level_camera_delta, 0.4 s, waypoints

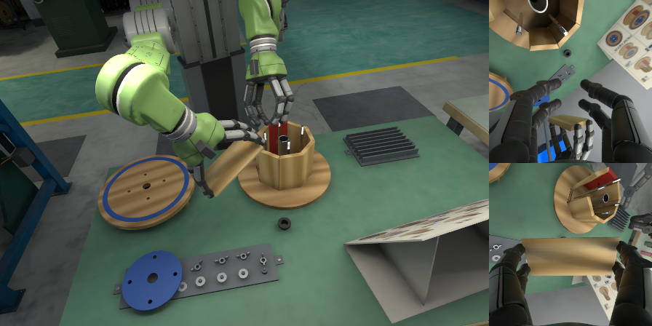R -64 387 415, 41 86 31, 75 -50 43, 126, tips 18 -76 145, 18 75 145, -18 75 145, -18 -76 145. L 26 379 547, 3 84 -54, 79 -35 -50, 28, tips 18 22 146, 18 -22 147, -18 -22 146, -18 22 147. Base. Camera 660, -6 68 73, 100 9 0

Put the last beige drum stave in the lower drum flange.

R503490491499500500494t500510504i500486505m500484505r500516505 L469491495475536469501t500500500i500500500m500500500r500500500 B500500500
